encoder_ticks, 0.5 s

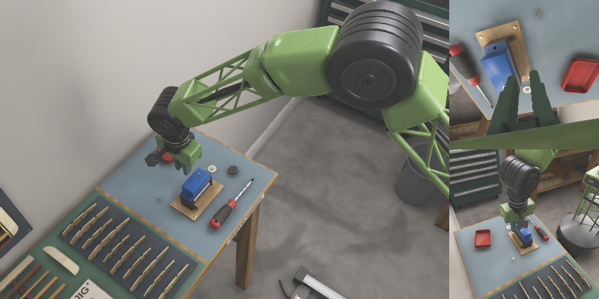R joints 0 45 87 -4 48 -75, 951 -17 965, 0 -5 -100, 97 -23 1, 18. Torso joints 641. Base. Camera 599 541 1886, 24 -57 -79, -93 -37 -1
2051,2556,3041,2004,2597,1198,18,641,0,0,2048

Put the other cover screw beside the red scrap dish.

2112,2536,3136,2146,2513,1035,18,641,0,0,2048
